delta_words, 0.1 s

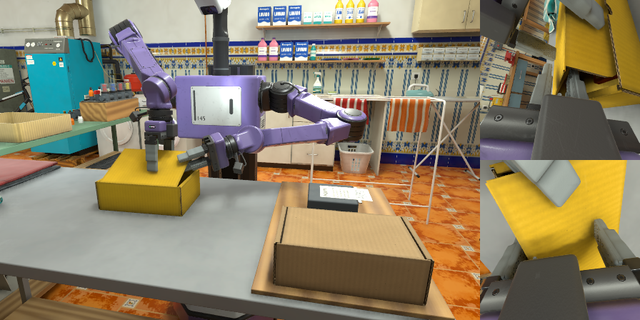R -226 255 874, -2 99 -10, -21 -11 -97, 94. L -158 248 856, -92 25 -30, 14 92 36, 24. Base. Camera 1166, 0 27 96, 100 0 0

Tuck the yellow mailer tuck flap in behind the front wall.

R left 3 down 1 away 6 tipaway 3 tipright 1 L right 45 up 11 away 14 tipaway 0 close 1 B500500500
